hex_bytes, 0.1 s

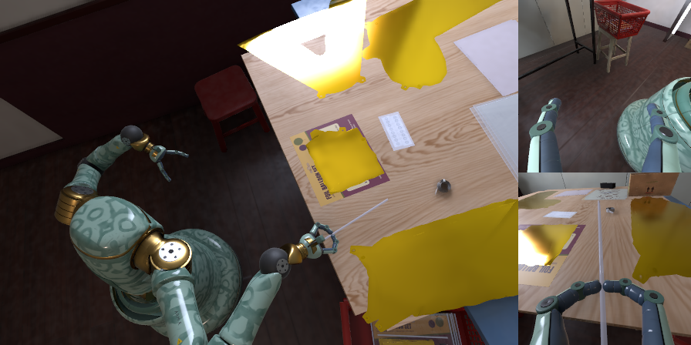R 83 727 128, 80 43 42, 47 0 -88, 1, tips 0 -8 84, 0 3 84. L -393 871 389, 72 54 -44, -53 0 -85, 83, tips 0 50 96, 0 -49 97. Camera 1521, -12 92 37, 99 13 0

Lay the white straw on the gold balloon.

8668698BC82B7C07E8FFF800800800800800800800800800800800800000800800800800800800
